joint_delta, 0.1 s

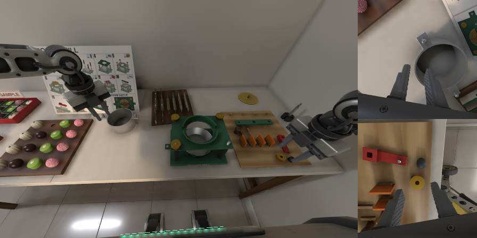R joints 64 99 -78 129 -96 76 -70, 278 -391 916, 0 0 -100, -98 -19 0, 45. L joints 113 52 -123 101 -79 73 -95, 452 273 954, 1 0 -100, 67 -74 0, 25. Torso joints 424. Base. Camera 118 -5 1294, 66 -4 -75, -6 -100 0

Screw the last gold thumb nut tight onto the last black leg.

R498498498497497496498500 B500500500
